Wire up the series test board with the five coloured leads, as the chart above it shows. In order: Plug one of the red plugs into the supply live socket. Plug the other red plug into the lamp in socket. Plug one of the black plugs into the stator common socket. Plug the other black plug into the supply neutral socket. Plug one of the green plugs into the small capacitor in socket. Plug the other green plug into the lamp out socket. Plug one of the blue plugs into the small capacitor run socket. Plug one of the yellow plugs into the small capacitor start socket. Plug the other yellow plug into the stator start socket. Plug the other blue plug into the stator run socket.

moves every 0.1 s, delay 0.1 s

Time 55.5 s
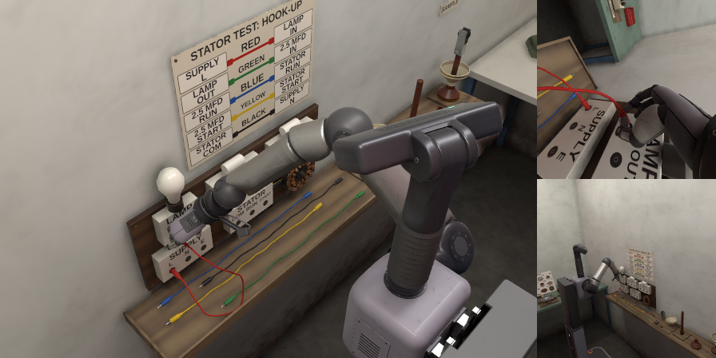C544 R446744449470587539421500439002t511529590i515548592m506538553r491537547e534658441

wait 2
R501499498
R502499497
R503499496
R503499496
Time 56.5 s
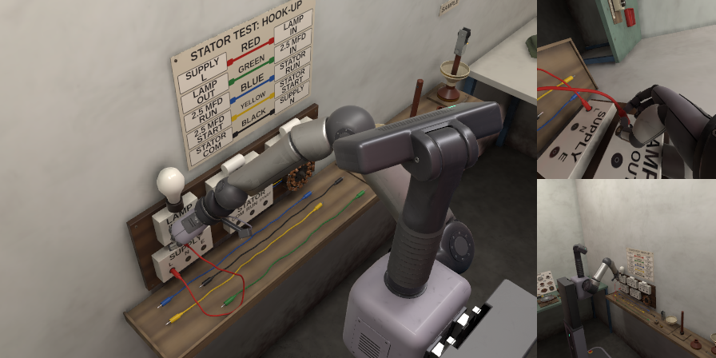C544 R447744448470587539421500439002t511529590i515549592m506538553r491537547e535658442

hold
hold
R499500499497499498500
R499500500495498496500e489498479
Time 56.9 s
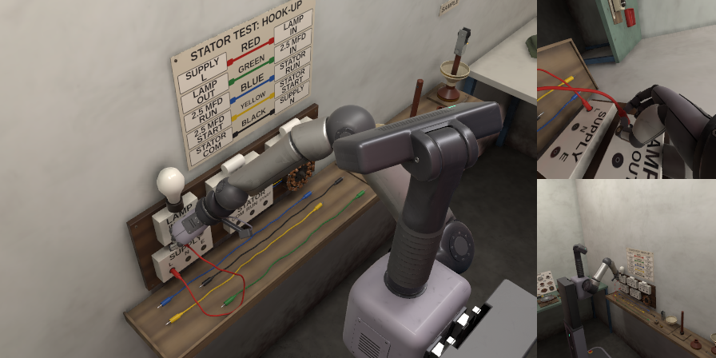C544 R447744448470588538421500438002t512529590i515549592m506538553r491537547e535658442

R498499502494497495500
R497498503495497496500
R497498503
R498499502
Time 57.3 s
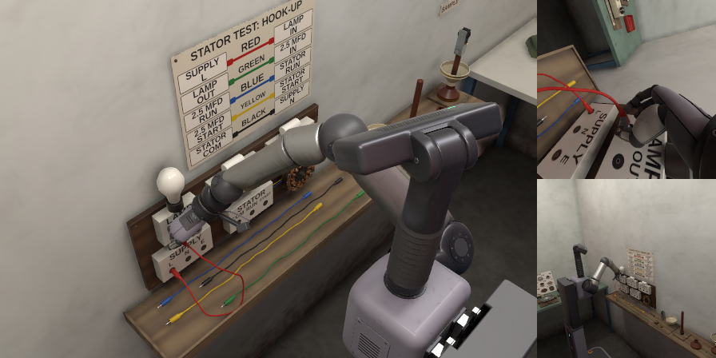C544 R446744449473591532423500436002t512529590i515549592m506538553r491537547e531658436

hold
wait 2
R499500500
R499500501
R499499502
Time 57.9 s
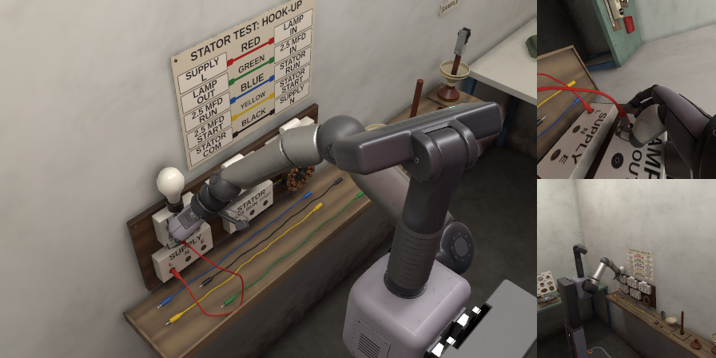C544 R446744450474591531423500436002t512529590i515549592m506538553r491537547e530658436

R499499502
hold
hold
hold
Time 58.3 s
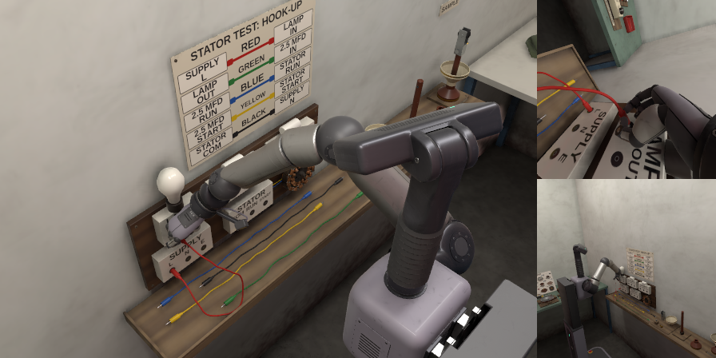C544 R446744450474591531423500436002t512529590i515549592m506538553r491537547e530659436

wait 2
R499500499
R498499499
R497499500
R498499501
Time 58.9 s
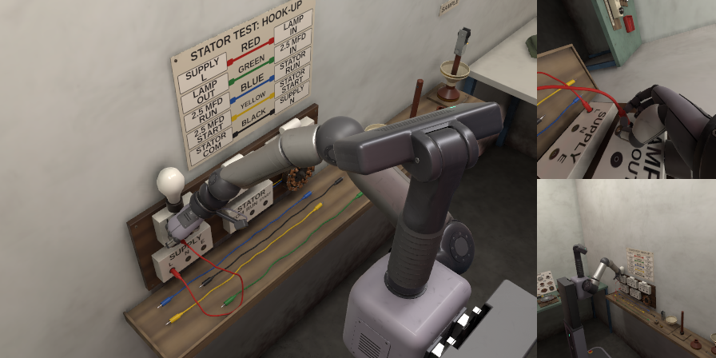C544 R445744450473591531423500436002t512528590i515549592m506538553r491537547e530659435

R498500502t501507497
Rt501508496i502492496
Rt501510495i502491495
Rt500508496i501493496
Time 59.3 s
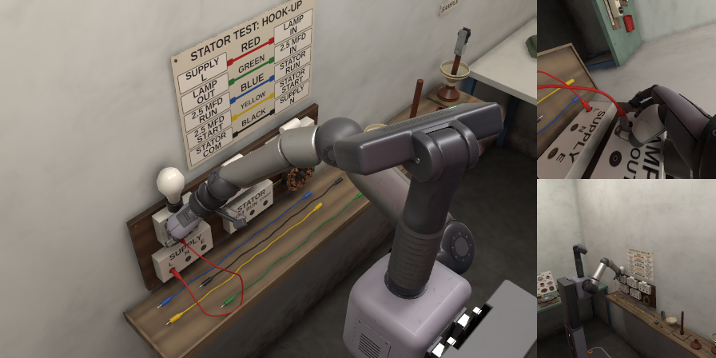C544 R445744451473591531423500436002t513528590i516548592m506538553r491537547e529659435

Rt500507497i500494497
Rt501508496i501493496
Rt502510495i502491495
Rt502511494i502490494
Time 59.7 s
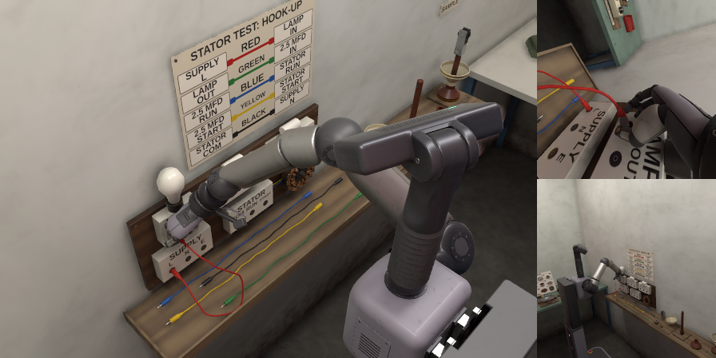C544 R445744451474591531423500436002t513529590i516548592m506538553r491537547e529659435

Rt501509495i501492495
Rt500506497i499495497
Rt500503499i500497499
R501499498t500501500i501500500
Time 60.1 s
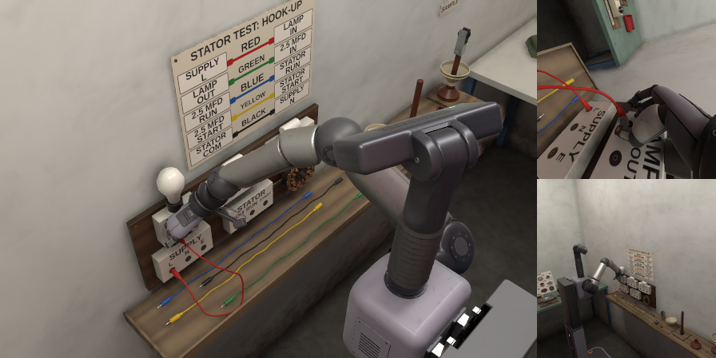C544 R445744451473591531423500436002t512529590i516549592m506538553r491537547e529659435

Rt500499500i501501500
R502500498t500497500i500503500
Rt500495500i500504500
Rt500493501i499508500m500500502r500499502
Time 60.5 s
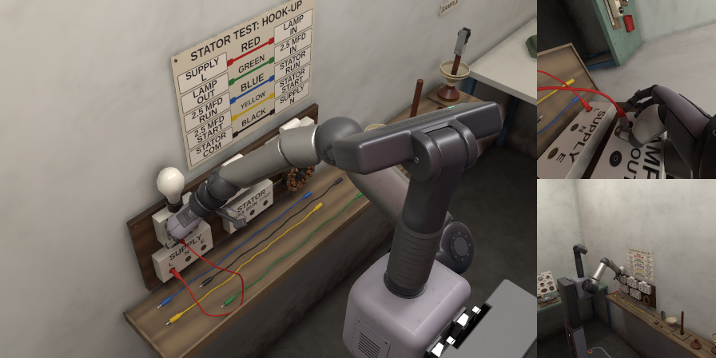C544 R445744450473591531423500436006t512526590i517551592m506538553r491537547e530659436

Rt501496500m500500505r501498505
R500499499i498504499m500498506r501498505
Rm500499506r500499505
Rt501499500m500500505r500499504
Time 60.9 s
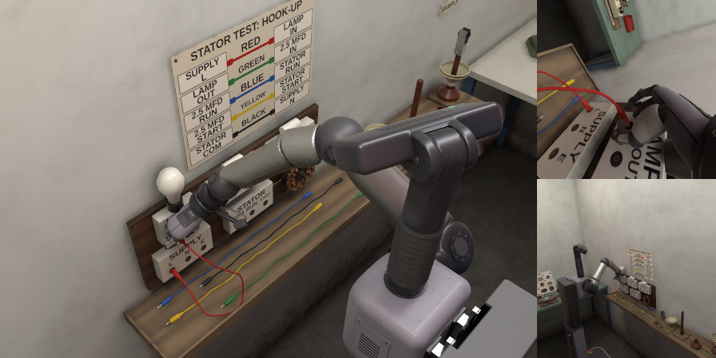C544 R445744450474591531423500436012t513522590i515557592m506536559r492534552e530659436

hold
hold
R500500499503500503500t501501500i500499500r500500501
R500501499507499506500t501506498i501495498m500500499r500500499
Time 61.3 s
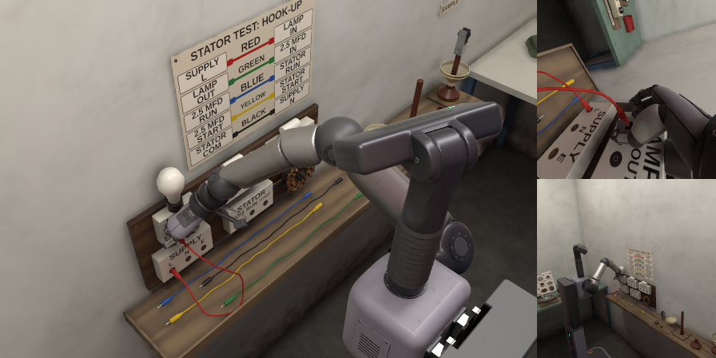C544 R445744450473591532423500436013t514522590i515557591m506537562r492534555e530659435

R501503498512498510500t500503499i500497499m499500500r500500501
R502504498516497513500t500509497i501491497m500500499r500500498
R502503499518497515500t500498501i500502501m500500501r500500501
R501501501519498516500t500497502i499503502
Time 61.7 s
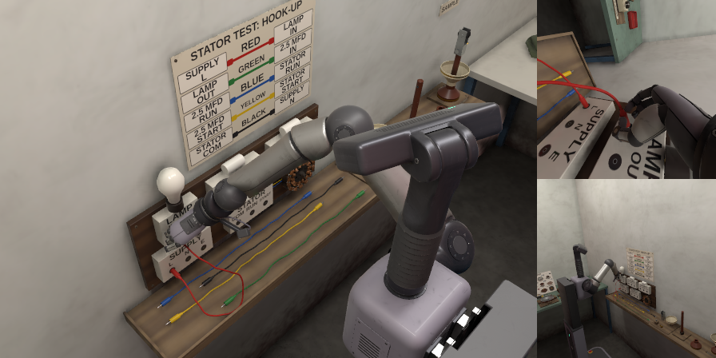C544 R445745450462582543425500434005t514527589i515551589m505537561r492534554e535661447

R500499502517499515500t500495502i499505502
R499498500513499512500t500498501
R499498499508500508500
hold
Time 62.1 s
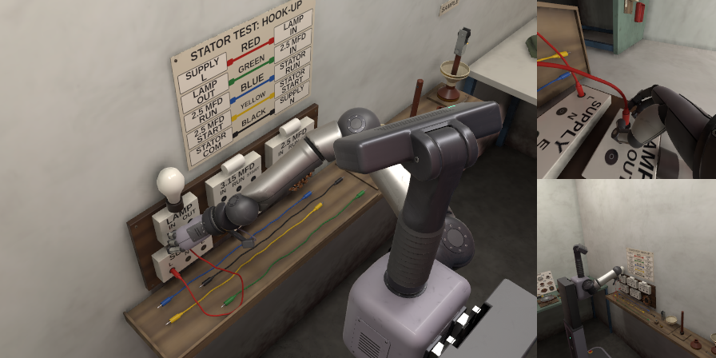C544 R445745451450566555426500432011t514523591i514555592m505537562r492534556e543677466

R500499499501500501500
hold
hold
hold
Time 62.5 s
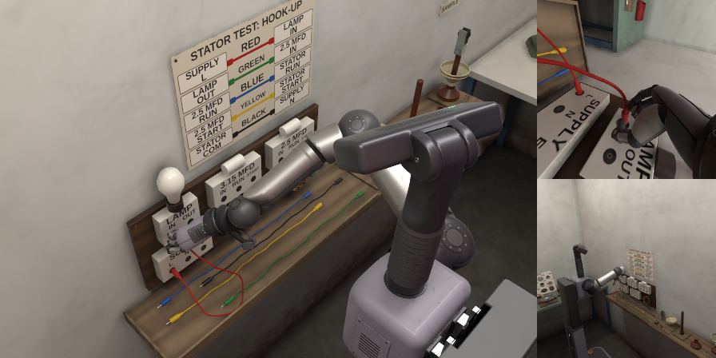C544 R444744451448564557426500432011t514523591i514556592m505537562r492534556e544679468

Rt500505500i500495500
hold
hold
Ri500495500
Ri500495500
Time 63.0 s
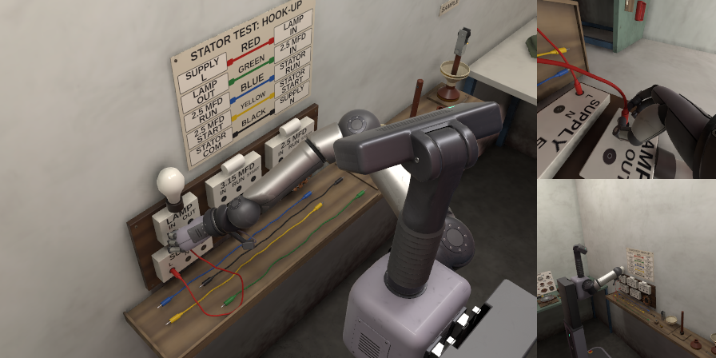C544 R444744451448564556426500432004t514527591i515551592m505537562r492534556e544679467

Rt500496500i500497500
Rt501502498i501497498m500500499r500500499
Rt501508495i501493495m500500497r500500497
Rt501512494i502489493
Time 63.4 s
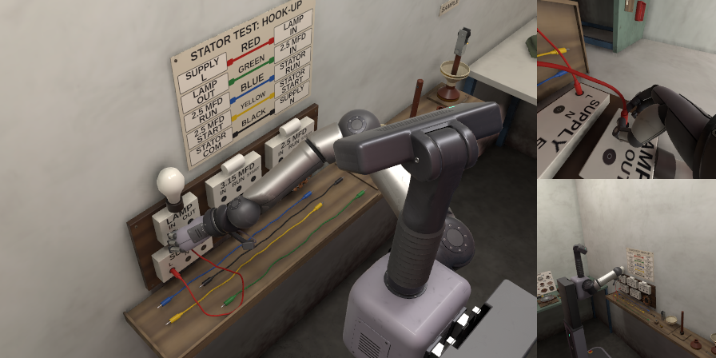C544 R444744451448564556426500432005t514526591i515548592m505537562r492534555e544679467

Rm500500497
Rt502512495i502488493m500500497r500500498
Rr500500498
Rm500500497r500500498
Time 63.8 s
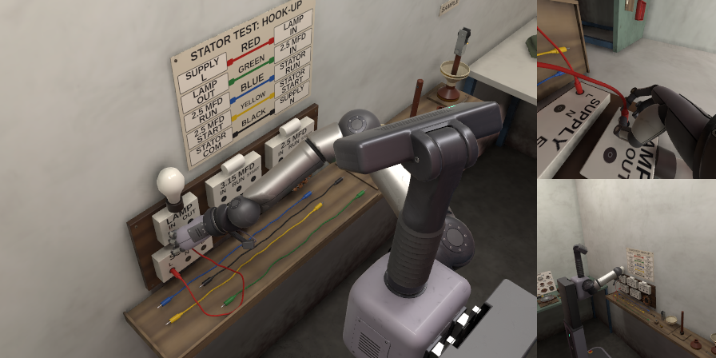C544 R445744451448564556426500432001t514528589i517547591m505537558r492534552e544679467

Rt502508497i501492496r500500498
Rt502505498i501495497m500500498r500500498
Rm500500498r500501498
Rm500500498r500501498
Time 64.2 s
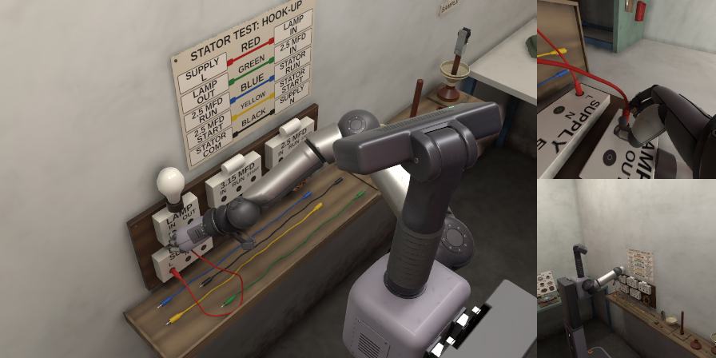C544 R444744451448565556426500432002t514528590i515547592m506537555r492534550e544679467

Rm500501498
Rt501504499i501496498
Rt500501499i500498499m500500501
Rt500499500i500501500r500500501
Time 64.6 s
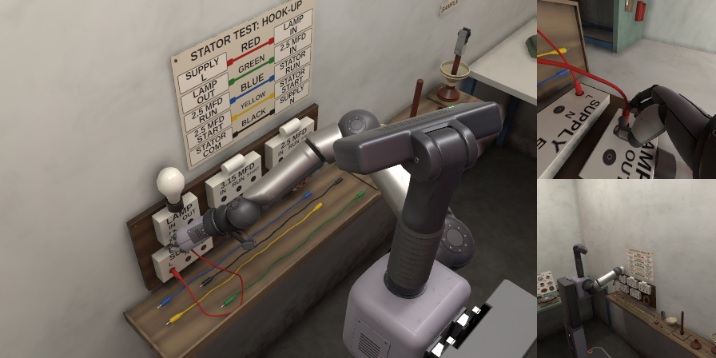C544 R444744451448564556426500432003t514528590i516548592m506538553r492535548e544679467

Rt500498500i500502500
Rt500497500i500504500
Rt500497500
Ri499503500
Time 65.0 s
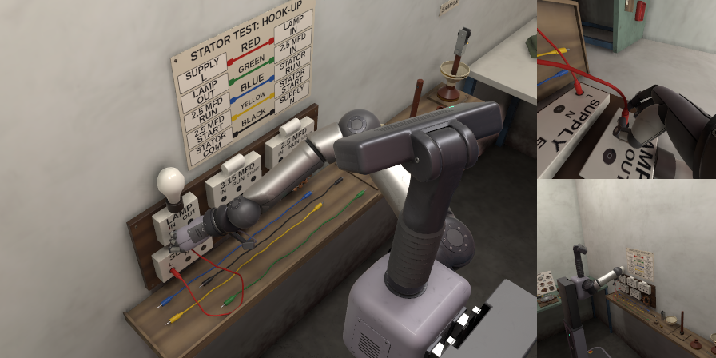C544 R444744451448564556426500432006t514526590i515550592m506537554r492535549e544679467

Rt500501500i499503500m500499504r500499503
Rt500501500m500500505r500499505
R500499499m500500505
R500498499m500500504r500500504
